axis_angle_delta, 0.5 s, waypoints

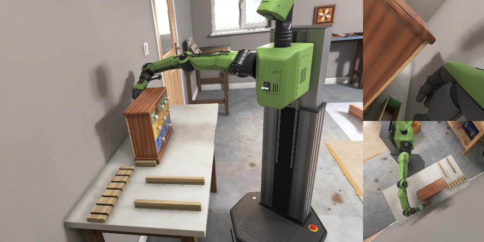R 321 -716 181, 33 2 -94, 84 45 30, 19, tips 15 30 124, 24 64 126, 6 64 125, -10 40 66. Base. Camera 1036 466 663, -59 -69 -42, -72 69 -11

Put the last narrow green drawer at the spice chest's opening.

position: 0.4 0.2 -8.2; rotation: -0.57 -0.08 0.82 3.8; gripper: 1.9; thumb: 0.0 -0.1 0.0; index: 0.0 -0.1 0.0; middle: 0.0 0.1 0.0; ring: 0.0 0.0 0.0
base: 0.0 0.0 0.0
